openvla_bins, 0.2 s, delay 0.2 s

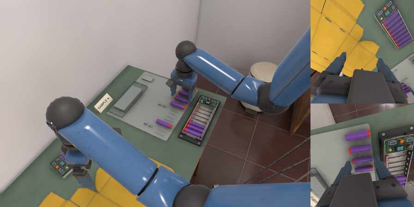R 115 -34 943, 3 67 74, 87 35 -35, 70. L -178 174 619, 3 68 74, 2 -74 68, 94. Camera 717, -3 -67 -74

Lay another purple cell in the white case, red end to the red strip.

128 130 130 128 128 128 190 128 128 128 128 128 128 255
